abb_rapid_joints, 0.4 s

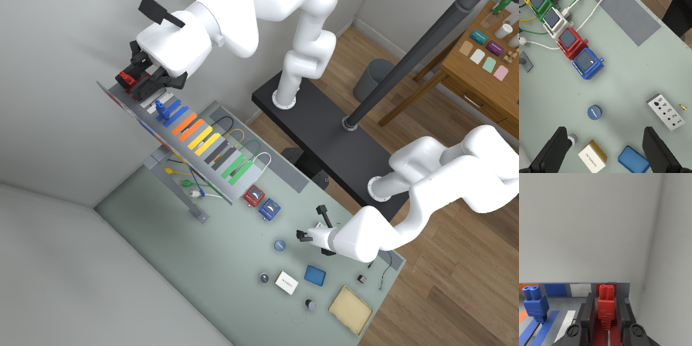R joints 36 -5 -32 93 3 6 -5, 686 -305 720, 99 8 -9, 8 -100 0, 28. L joints -4 0 14 127 25 49 -132, 514 192 205, 5 -34 -94, -80 55 -24, 89. Camera 760 20 1115, -28 -13 -95, -71 70 11
T_ROB_R: MoveAbsJ [36.2,-4.7,-32.0,93.1,2.6,5.9,-5.1], vmax, fine, tool0;
T_ROB_R: g_MoveTo 28.0;
T_ROB_L: MoveAbsJ [-4.1,-0.2,13.9,127.2,25.4,49.4,-132.5], vmax, fine, tool0;
T_ROB_L: g_MoveTo 89.0;

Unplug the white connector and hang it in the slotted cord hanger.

T_ROB_R: MoveAbsJ [27.7,-15.7,-22.9,103.1,-12.4,6.4,6.4], vmax, fine, tool0;
